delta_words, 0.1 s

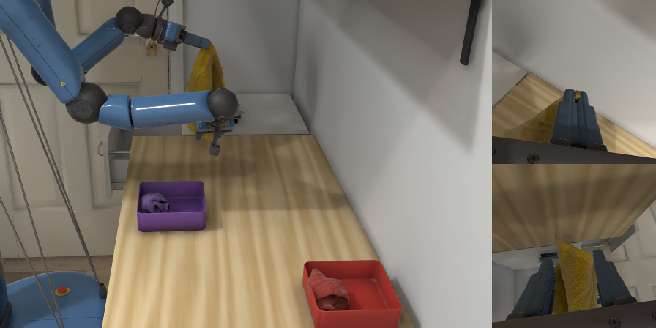R -80 646 1551, -19 64 74, -97 0 -25, 45. L -104 453 1756, 93 32 20, 30 -32 -90, 3. Base. Camera 1590, 1 43 90, 100 -3 0

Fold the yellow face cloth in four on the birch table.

L right 0 tipaway 0 close 2 B500500500
